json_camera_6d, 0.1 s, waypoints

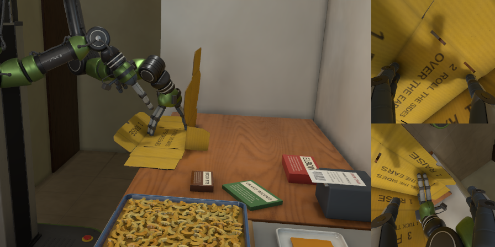R -169 -92 1330, 22 60 77, -70 -46 55, 126, tips 0 -75 146, 12 74 146, -12 74 147. L -61 20 1443, -3 97 25, 88 -9 46, 126, tips 0 75 146, 12 -74 147, -12 -74 147. Base. Camera 419, 3 -96 -26
{"right": {"position": [-0.169, -0.092, 1.330], "rotation": [-0.680, 0.660, -0.320, -0.701, -0.456, 0.549], "gripper": 0.126, "thumb": [0.000, -0.075, 0.146], "index": [0.012, 0.074, 0.146], "middle": [-0.012, 0.074, 0.147]}, "left": {"position": [-0.061, 0.020, 1.443], "rotation": [-0.466, -0.238, 0.852, 0.884, -0.090, 0.458], "gripper": 0.126, "thumb": [0.000, 0.075, 0.146], "index": [0.012, -0.074, 0.147], "middle": [-0.012, -0.074, 0.147]}, "base": [0.000, 0.000, 0.000]}

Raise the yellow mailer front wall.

{"right": {"position": [-0.170, -0.009, 1.361], "rotation": [-0.361, 0.575, -0.734, -0.877, 0.057, 0.477], "gripper": 0.126, "thumb": [0.000, -0.074, 0.145], "index": [0.012, 0.074, 0.147], "middle": [-0.012, 0.074, 0.147]}, "left": {"position": [-0.064, 0.030, 1.448], "rotation": [-0.452, -0.249, 0.856, 0.891, -0.081, 0.447], "gripper": 0.126, "thumb": [0.000, 0.073, 0.146], "index": [0.012, -0.075, 0.146], "middle": [-0.012, -0.073, 0.148]}, "base": [0.000, 0.000, 0.000]}
